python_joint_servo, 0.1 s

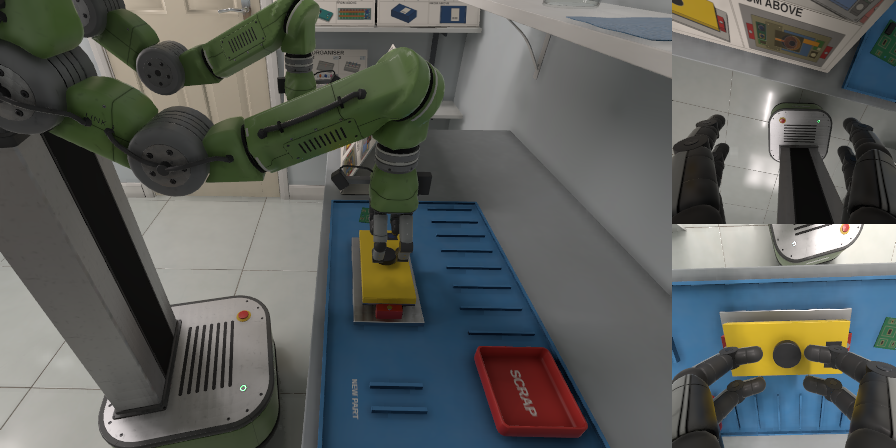R joints 10 -20 66 66 122 146 34, 460 -263 85, 0 0 -100, 22 98 0, 40, tips 18 -28 131, 18 28 131, -18 28 131, -18 -28 131. L joints -15 -44 81 80 111 158 -144, 372 122 125, 0 0 -100, 0 -100 0, 126, tips 18 74 147, 18 -74 147, -18 -74 147, -18 74 147. Torso joints 662. Base. Camera 288 -692 465, 16 79 -59, 98 -20 0
right.servo_j([0.173, -0.347, 1.143, 1.153, 2.125, 2.547, 0.599])
right.gripper.move(0.040)
right.move_thumb(0.018, -0.028, 0.131)
right.move_index(0.018, 0.028, 0.131)
right.move_middle(-0.018, 0.028, 0.131)
right.move_ring(-0.018, -0.028, 0.131)
left.servo_j([-0.254, -0.776, 1.413, 1.393, 1.944, 2.754, -2.513])
left.gripper.move(0.126)
left.move_thumb(0.018, 0.074, 0.147)
left.move_index(0.018, -0.074, 0.147)
left.move_middle(-0.018, -0.074, 0.147)
left.move_ring(-0.018, 0.074, 0.147)
torso.move(0.662)
base.move(0.000, 0.000, 0.000)

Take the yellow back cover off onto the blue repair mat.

right.servo_j([0.167, -0.327, 1.082, 1.172, 2.161, 2.500, 0.641])
left.servo_j([-0.254, -0.775, 1.412, 1.393, 1.945, 2.753, -2.513])
